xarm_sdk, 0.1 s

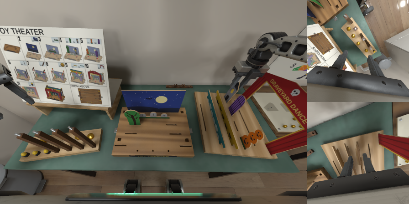R 528 -416 135, 0 0 -100, -9 -100 0, 30. L 290 375 283, 0 0 -100, -71 71 0, 60. Base. Head 0 52. Camera 115 0 529, 61 0 -79, 0 -100 0
right.set_servo_cartesian([528.2, -415.9, 135.0, -179.9, 0.3, -5.1])
right.set_gripper_position(232)
left.set_servo_cartesian([290.0, 374.5, 282.8, 179.9, 0.0, -134.9])
left.set_gripper_position(462)
base.move(0.0, 0.0, 0.0)
head.move(0.1, 52.1)

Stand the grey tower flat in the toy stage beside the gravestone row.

right.set_servo_cartesian([528.2, -416.1, 135.2, -179.9, 0.2, -5.1])
right.set_gripper_position(0)
left.set_servo_cartesian([290.1, 374.3, 282.9, 179.9, 0.0, -134.9])
head.move(0.0, 52.0)
